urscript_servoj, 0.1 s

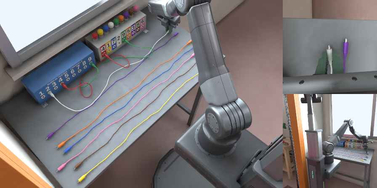R joints 23 60 64 -11 51 67, 616 -344 824, 2 -17 -98, -99 -12 1, 10. Torso joints 443. Base. Camera -32 518 1847, 38 -38 -84, -71 -71 0
servoj([0.4024, 1.0542, 1.1172, -0.2000, 0.8944, 1.1673])
rq_move(231)
set_torso([0.443])
set_base([0.000, 0.000, 0.0000])

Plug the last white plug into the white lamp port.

servoj([0.3760, 1.0042, 1.1618, -0.1858, 0.8804, 1.0288])
rq_move(254)
set_base([0.000, 0.000, -0.0001])
